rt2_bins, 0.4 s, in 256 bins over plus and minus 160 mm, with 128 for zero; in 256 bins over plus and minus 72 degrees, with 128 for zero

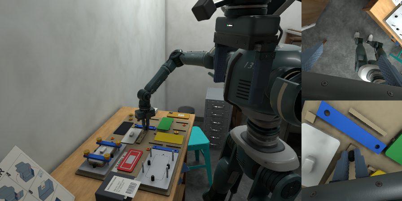R 406 -411 36, -1 0 -100, -96 -29 1, 12. L 331 301 525, 0 0 -100, 0 -100 0, 110. Base. Camera 549 628 649, -16 -91 -39, -98 18 -3

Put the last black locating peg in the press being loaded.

0 123 154 151 128 128 128 255 128 128 128 128 128 128 0 128 128 128
